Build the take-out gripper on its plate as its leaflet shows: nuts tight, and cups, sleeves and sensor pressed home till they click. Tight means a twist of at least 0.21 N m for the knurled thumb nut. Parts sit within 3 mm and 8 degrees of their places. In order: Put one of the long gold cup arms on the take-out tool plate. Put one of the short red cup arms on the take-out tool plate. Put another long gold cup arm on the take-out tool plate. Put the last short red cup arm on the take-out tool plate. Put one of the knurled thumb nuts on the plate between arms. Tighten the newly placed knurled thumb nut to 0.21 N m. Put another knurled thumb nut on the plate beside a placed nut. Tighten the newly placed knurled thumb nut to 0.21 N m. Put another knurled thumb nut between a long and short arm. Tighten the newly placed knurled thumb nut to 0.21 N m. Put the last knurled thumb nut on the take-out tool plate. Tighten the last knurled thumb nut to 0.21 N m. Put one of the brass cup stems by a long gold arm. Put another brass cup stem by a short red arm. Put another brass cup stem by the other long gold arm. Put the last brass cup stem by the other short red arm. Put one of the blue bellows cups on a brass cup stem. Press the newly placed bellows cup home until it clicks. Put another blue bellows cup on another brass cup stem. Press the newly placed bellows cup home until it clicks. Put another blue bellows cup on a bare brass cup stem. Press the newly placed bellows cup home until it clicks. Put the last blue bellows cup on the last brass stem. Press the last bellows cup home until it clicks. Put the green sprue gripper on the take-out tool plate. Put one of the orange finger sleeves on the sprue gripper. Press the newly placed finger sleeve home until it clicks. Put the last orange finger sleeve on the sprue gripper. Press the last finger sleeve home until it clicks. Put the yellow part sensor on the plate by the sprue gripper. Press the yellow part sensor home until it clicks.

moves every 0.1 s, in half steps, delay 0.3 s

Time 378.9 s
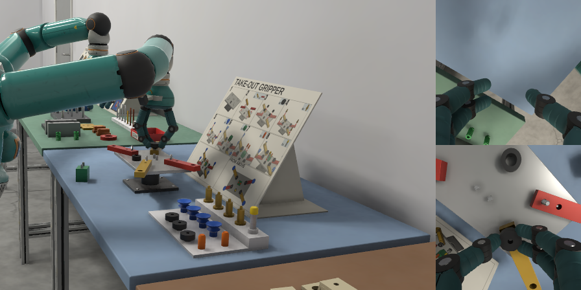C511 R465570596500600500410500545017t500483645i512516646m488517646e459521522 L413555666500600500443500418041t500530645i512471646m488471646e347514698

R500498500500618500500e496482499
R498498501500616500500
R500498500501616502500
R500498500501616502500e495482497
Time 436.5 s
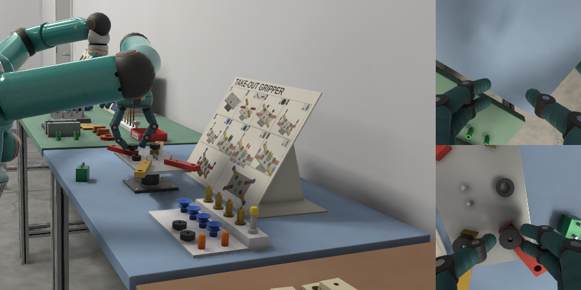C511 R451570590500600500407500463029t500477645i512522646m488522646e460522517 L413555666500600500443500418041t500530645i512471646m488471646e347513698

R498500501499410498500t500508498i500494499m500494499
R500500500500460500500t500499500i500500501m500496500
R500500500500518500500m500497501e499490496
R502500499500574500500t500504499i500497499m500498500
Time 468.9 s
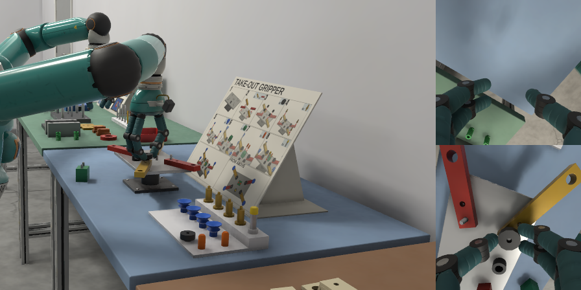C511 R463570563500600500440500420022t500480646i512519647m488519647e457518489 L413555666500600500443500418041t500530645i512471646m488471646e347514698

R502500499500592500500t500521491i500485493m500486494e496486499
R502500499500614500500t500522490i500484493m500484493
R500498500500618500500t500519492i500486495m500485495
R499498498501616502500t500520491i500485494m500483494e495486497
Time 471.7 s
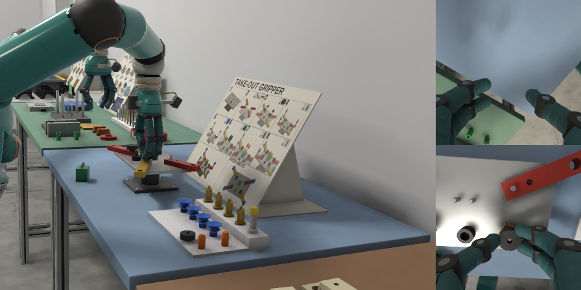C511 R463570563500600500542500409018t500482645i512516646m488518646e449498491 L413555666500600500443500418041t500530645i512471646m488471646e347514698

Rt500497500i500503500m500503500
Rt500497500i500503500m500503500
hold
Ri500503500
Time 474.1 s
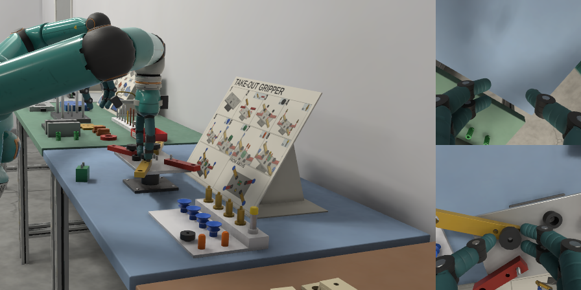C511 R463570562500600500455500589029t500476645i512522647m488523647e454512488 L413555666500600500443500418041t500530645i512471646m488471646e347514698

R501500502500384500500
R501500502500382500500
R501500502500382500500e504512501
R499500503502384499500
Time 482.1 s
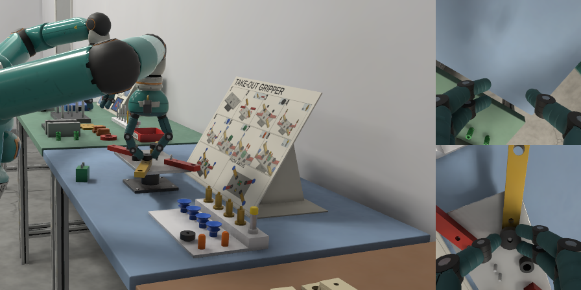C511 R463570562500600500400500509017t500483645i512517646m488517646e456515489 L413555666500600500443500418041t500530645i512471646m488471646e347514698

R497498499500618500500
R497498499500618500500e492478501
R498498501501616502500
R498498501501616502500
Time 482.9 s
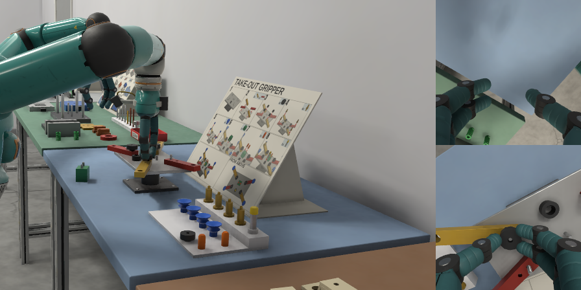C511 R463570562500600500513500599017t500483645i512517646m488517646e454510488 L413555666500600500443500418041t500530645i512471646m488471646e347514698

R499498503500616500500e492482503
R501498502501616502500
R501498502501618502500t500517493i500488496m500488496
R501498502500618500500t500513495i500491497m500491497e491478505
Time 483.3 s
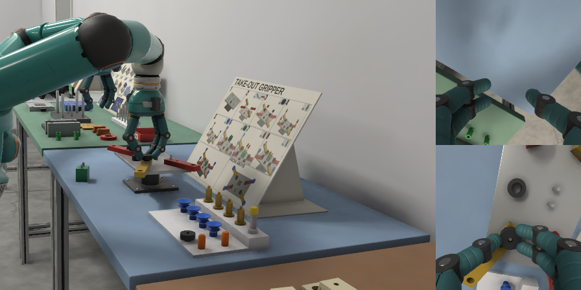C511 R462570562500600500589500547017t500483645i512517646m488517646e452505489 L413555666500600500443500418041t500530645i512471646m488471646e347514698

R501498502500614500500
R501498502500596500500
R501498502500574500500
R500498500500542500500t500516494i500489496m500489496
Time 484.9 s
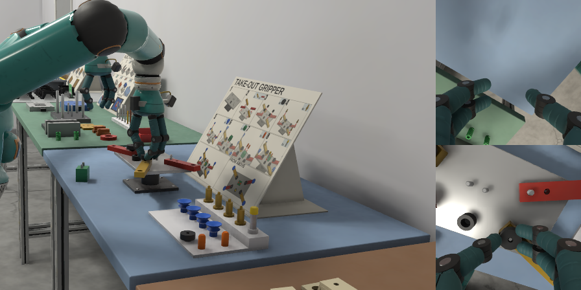C511 R462570563500600500575500434017t500483645i512517646m488517646e450501490 L413555666500600500443500418041t500530645i512471646m488471646e347514698

R500496500500542500500
R500496500500540500500
R499496498500526500500
hold
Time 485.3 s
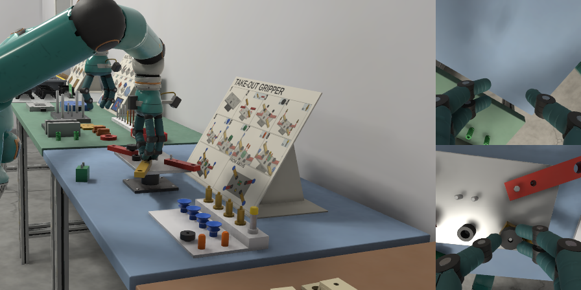C511 R462570563500600500552500415017t500483645i512517646m488517646e449499491 L413555666500600500443500418041t500530645i512471646m488471646e347514698

R500500500500498500500
hold
hold
hold
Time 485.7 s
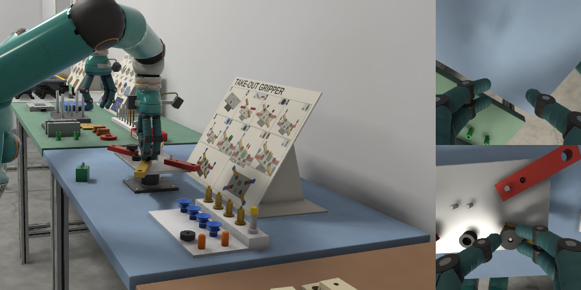C511 R462570563500600500541500409017t500483645i512517646m488517646e449498491 L413555666500600500443500418041t500530645i512471646m488471646e347514698

hold
R500498500500498500500t500513495i500491497m500490497
R500496500500496500500t500503499i500498499m500498499
R500494500500494500500t500499500i500501500m500501500
R500492500500494500500t500498500i500502500m500502500
R499478498500496500500t500497500i500503500m500503500
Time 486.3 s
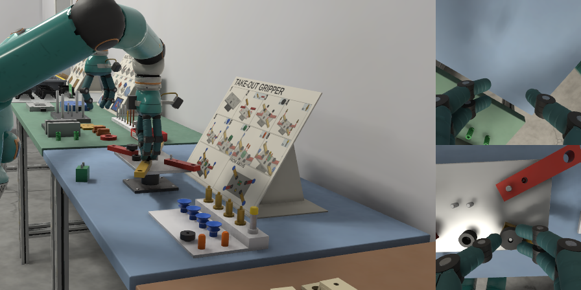C511 R462570563500600500542500409017t500483645i512517646m488517646e449498491 L413555666500600500443500418041t500530645i512471646m488471646e347514698

R501464491500496500500t500501500i500499500m500499500
R509466472500484500500t500493500i500506500m500506500
R517478450500470500500t500491500i500508500m500507500
R524492433500452500500
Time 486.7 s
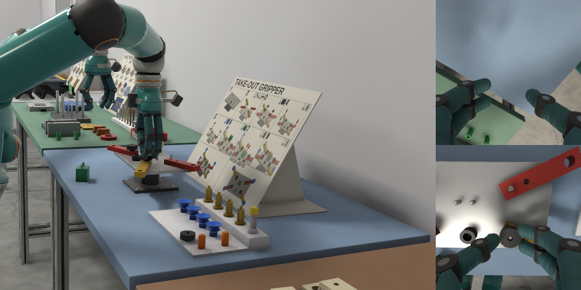C511 R462568563500600500546500411022t500481645i512519646m488520646e449498491 L413555666500600500443500418041t500530645i512471646m488471646e347514698

R526502426500440500500e483518438
R524508428500434500500t500498500m500502500
R522508434499432498500
R521510438497432499500
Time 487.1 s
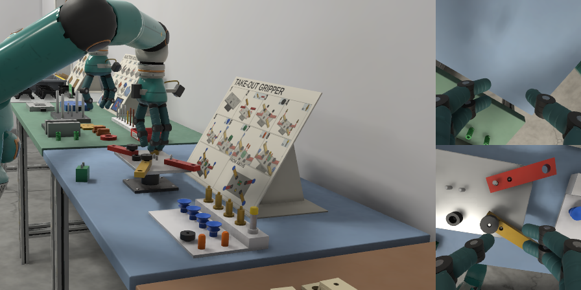C511 R466563553500600500564500423036t500473645i512526646m488526646e446499482 L413555666500600500443500418041t500530645i512471646m488471646e347514698

R522512440498432501500
R521512442500432500500
R519512445499434498500e481516462
R518512446499432498500e480512467
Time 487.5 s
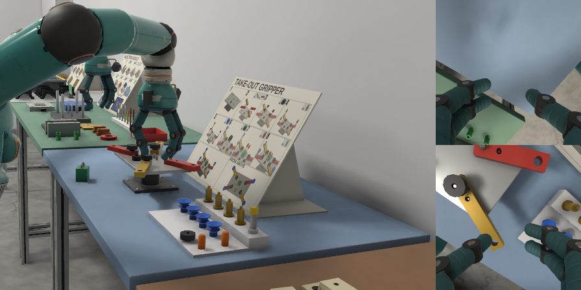C511 R471565537500600500595500469040t500471645i512527646m488528646e442506468 L413555666500600500443500418041t500530645i512471646m488471646e347514698

R520512447500432500500e481514468
R519514445498432501500e482516470
R519514445498432501500e482516472
R519514445499432498500e480514473
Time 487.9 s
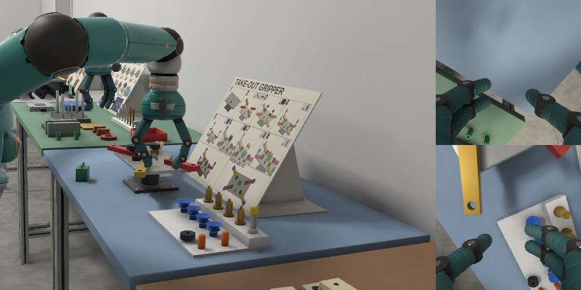C511 R475567527500600500599500512040t500471645i512527646m488528646e439508462 L413555666500600500443500418041t500530645i512471646m488471646e347514698

R519514445499432498500
R519516445500432500500
R521516442500432500500
R521518438500434500500
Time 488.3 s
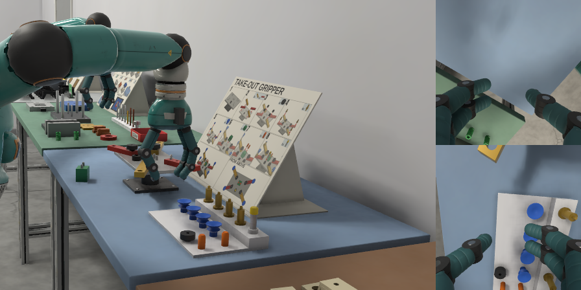C511 R479570515500600500581500558040t500471645i512527646m488528646e435512455 L413555666500600500443500418041t500530645i512471646m488471646e347514698

R521518436499434498500
R524520433499434498500
R525520430499436498500
R523518435498452501500
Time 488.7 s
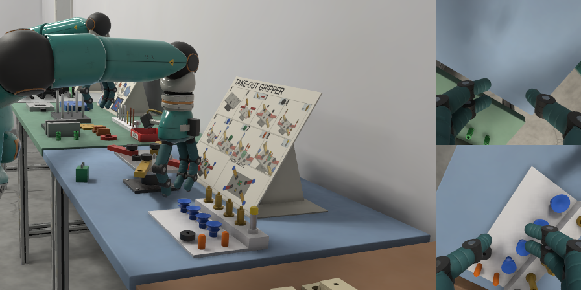C511 R484574501499600500539500592040t500471645i512527646m488528646e430516449 L413555666500600500443500418041t500530645i512471646m488471646e347514698

R517516450498472501500
R510510473500486500500
hold
R500498500
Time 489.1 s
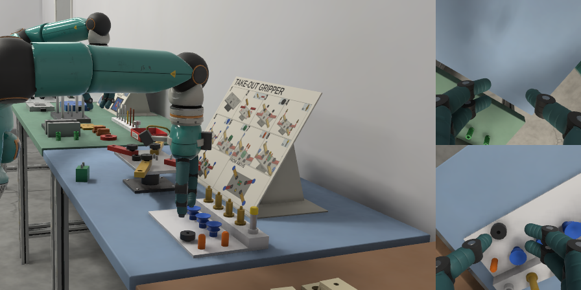C511 R488578488500600500502500600040t500471645i512527646m488528646e427517446 L413555666500600500443500418041t500530645i512471646m488471646e347514698

hold
R500502500t500503500i500498500m500497500
R503518501499500498500t500504499
R505536503t500502500
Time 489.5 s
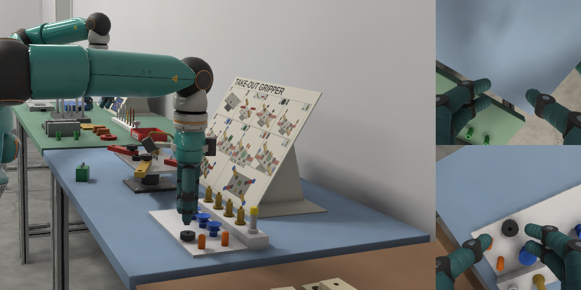C511 R490579485499600500496500600040t500471645i512527646m488528646e427518446 L413555666500600500443500418041t500530645i512471646m488471646e347514698

R503540501t500504499i500497500m500497499
R503534501t500500501i500499500m500499500e506498504
R501526502t500503500i500498500m500497500
R500518500t500498501i500501501m500501501
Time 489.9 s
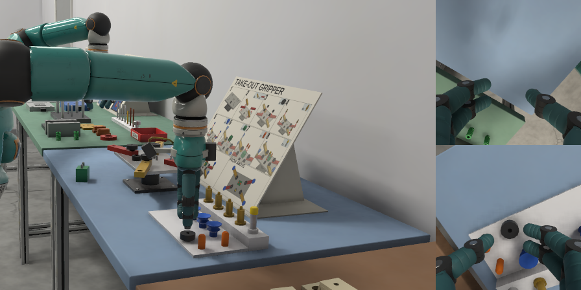C511 R490583485500600500496500600035t500474645i512526646m488525646e427519446 L413555666500600500443500418041t500530645i512471646m488471646e347514698

R499512498t500499500
hold
Rm500501500
Rt500504500i500495500m500495500
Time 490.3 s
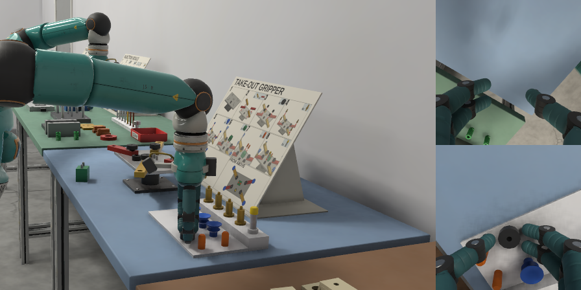C511 R490589485500600500496500600031t500476645i512524646m488523646e428519446 L413555666500600500443500418041t500530645i512471646m488471646e347514698

Rt500512500i500487500m500488500
Rt500504499i500497499m500497499
Rt500502500i500497500m500497500
Rt500503499i500497499m500497499
Rt500509498i500492498m500492498
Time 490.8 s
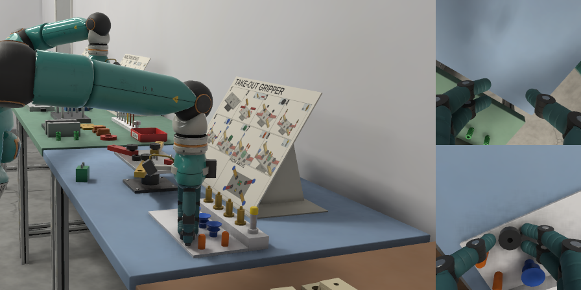C511 R490589485500600500496500600022t500480646i512519647m488519647e428519446 L413555666500600500443500418041t500530645i512471646m488471646e347514698

Rt500513496i500489497m500489497
Rt500513495i500489496m500489496
hold
hold
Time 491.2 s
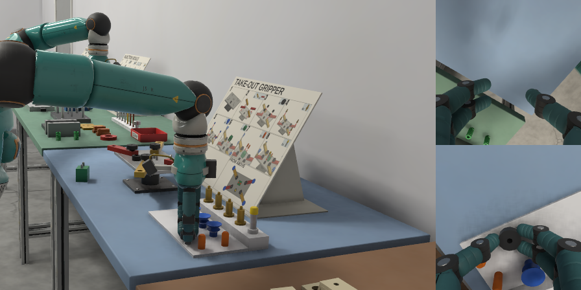C511 R490589485500600500496500600019t500482645i512518647m488517646e428519446 L413555666500600500443500418041t500530645i512471646m488471646e347514698

hold
hold
R500502500
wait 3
R500482506
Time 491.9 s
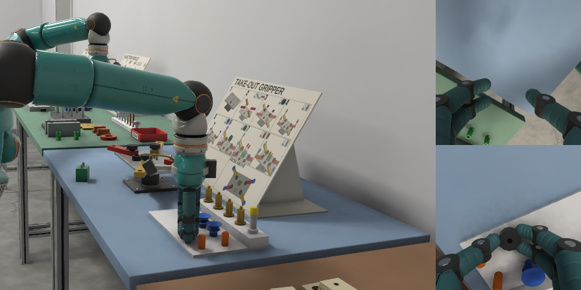C511 R490589485500600500496500600017t500482645i512517646m488516646e428519446 L413555666500600500443500418041t500530645i512471646m488471646e347514698

R497464516500494500500
R492452539498476501500
R489452563498454501500
R488458576500440500500
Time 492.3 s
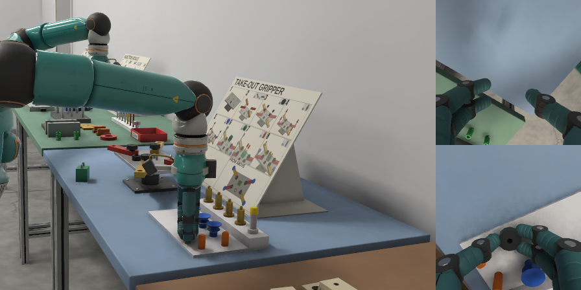C511 R490587486500600500496500600017t500482645i512517646m488516646e428518447 L413555666500600500443500418041t500530645i512471646m488471646e347514698

R486466578500436500500
R486474577500434500500
R487478574500432500500e528484533
R488482570500432500500
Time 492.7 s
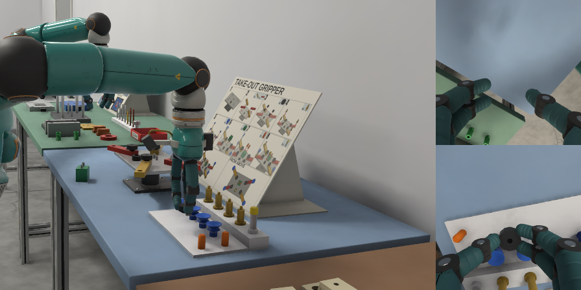C511 R488578499500600500462500592017t500482645i512517646m488516646e433516451 L413555666500600500443500418041t500530645i512471646m488471646e347514698

R489482567500434500500
R488486565500434500500
R490486565500434500500
R488486565500432500500e526490540
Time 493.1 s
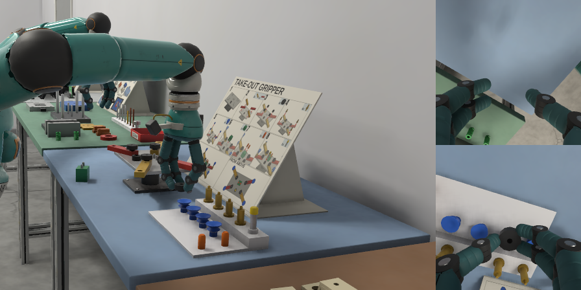C511 R486573513501600500426501567017t500482645i512517646m488516646e437514457 L413555666500600500443500418041t500530645i512471646m488471646e347514698

R489488567500432500500e525488542
R489488567500432500500e525492542
R489488567500434500500e526494546
R488490570500434500500e527498548
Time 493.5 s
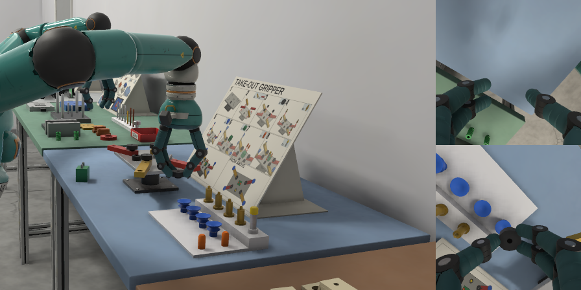C511 R483570527500600500403500524017t500482645i512517646m488516646e443512464 L413555666500600500443500418041t500530645i512471646m488471646e347514698

R488490570500434500500e526498552
R487492574500432500500e525498557
R486492578500434500500e523496562
R486492583502436499500e523498568
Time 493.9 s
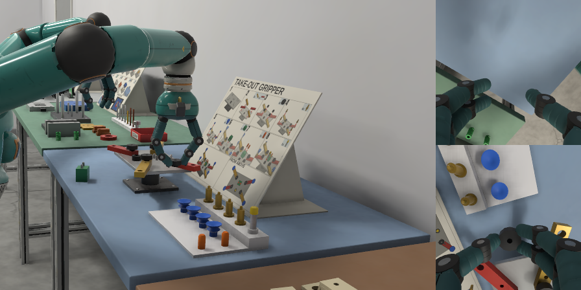C511 R481568541500600499403500474017t500482645i512517646m488516646e449511475 L413555666500600500443500418041t500530645i512471646m488471646e347514698

R484494585502440499500e520498571
R486500572500458500500
R491506554500476500500
R496504527
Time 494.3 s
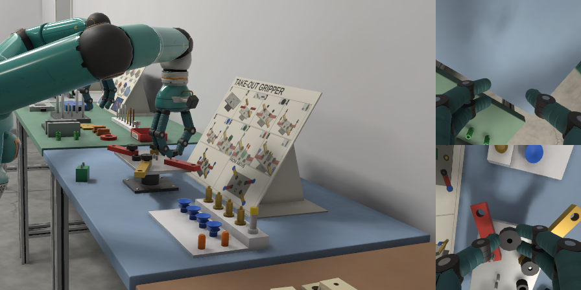C511 R478566558500600500427500431017t500482645i512517646m488516646e454510488 L413555666500600500443500418041t500530645i512471646m488471646e347514698

R498502507502496499500
R500500500
hold
hold
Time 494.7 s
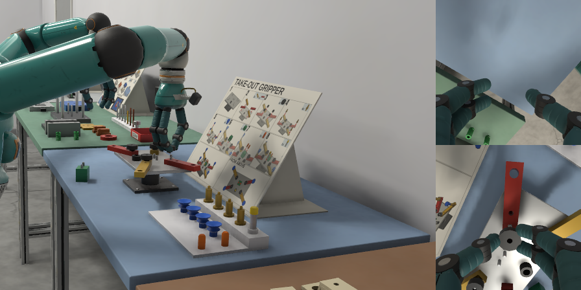C511 R476567570500600499444500417017t500482645i512517646m488516646e456511499 L413555666500600500443500418041t500530645i512471646m488471646e347514698

R503500497
R504502494501500502500
R504502494
R504502494
